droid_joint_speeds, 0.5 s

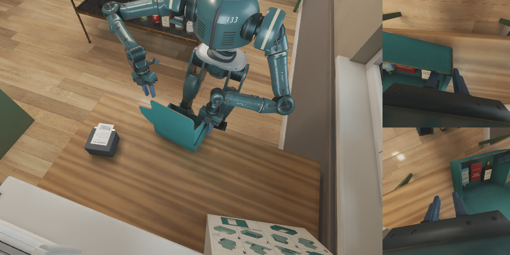R joints 66 63 -76 122 78 -72 60, 401 -197 905, 14 26 -95, 1 96 27, 30. L joints 38 36 -69 118 29 -89 67, 398 115 792, 34 -1 -94, 6 100 1, 31. Torso joints 395. Base. Camera 926 245 1722, -47 -19 -86, -44 90 4

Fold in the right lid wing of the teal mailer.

[-0.30, 0.01, 0.30, -0.90, 1.21, 0.40, -1.39, 1.00, 0.00, 0.00, 0.00, 0.00, 0.00, 0.00, 0.00, 0.94, 0.000, 0.000, 0.000, 0.000]
